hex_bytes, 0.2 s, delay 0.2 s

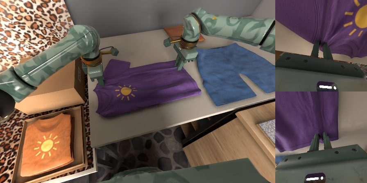R 201 429 440, -1 100 1, -26 -1 97, 15. L -161 429 342, 0 100 0, 25 0 -97, 15. Base. Head -8 56. Camera 563, 0 83 56, 100 0 0

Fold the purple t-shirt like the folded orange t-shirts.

8017E680080D8077FDF657FC8177FF800800800F72800800800800800
